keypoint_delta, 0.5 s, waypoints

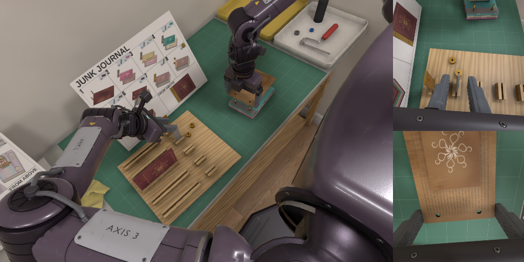R 62 746 576, 0 100 -1, 78 0 -63, 105. L -178 693 449, 48 77 43, 67 0 -74, 26. Base. Camera 831, -11 85 51, 99 13 0

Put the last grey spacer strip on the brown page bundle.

R500526499511499492489499510 L500541500 B500500500
